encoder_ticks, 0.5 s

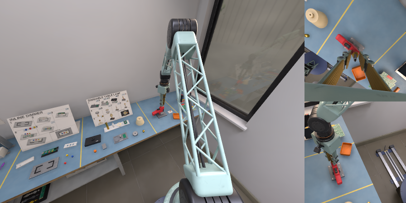R joints 25 50 91 1 40 124, 812 -360 166, 0 0 -100, 51 -86 0, 34. Torso joints 221. Camera 57 169 866, 71 -38 -59, -47 -88 0
2331,2611,3078,2055,2501,3457,34,221

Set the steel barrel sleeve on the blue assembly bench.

2368,2569,3190,2284,2332,3341,34,221
